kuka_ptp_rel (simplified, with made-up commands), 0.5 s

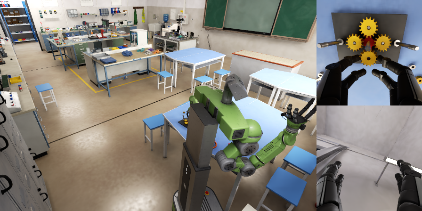R joints 5 -34 85 94 -4 47 -9, 325 -238 763, -9 -8 99, -99 -8 -9, 126, tips 18 -74 147, 18 74 147, -18 74 147, -18 -74 147. L joints 85 14 42 47 133 130 -14, 122 699 58, 0 -1 -100, -47 88 -1, 38, tips 18 25 146, 18 -29 146, -18 -14 144, -18 14 144. Torso joints 677. Base. Camera -581 -866 1233, 17 84 -51, 98 -19 0

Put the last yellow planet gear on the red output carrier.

L: PTP_REL {A1 -0.52, A2 0.41, A3 -1.87, A4 0.28, A5 0.74, A6 -1.97, A7 2.67}
L: GRIP(22.7)
